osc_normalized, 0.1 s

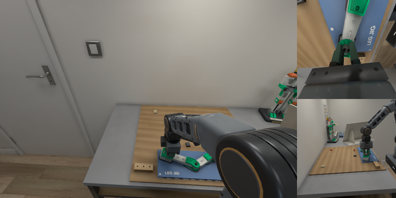R 405 99 69, 0 1 -100, -100 -9 0, 19. Base. Camera 28 173 622, 82 6 -57, 7 -100 0

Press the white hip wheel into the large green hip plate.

[0.000, 0.000, -0.005, 0.000, 0.000, 0.000, 1.00, 0.000, 0.000, 0.000]
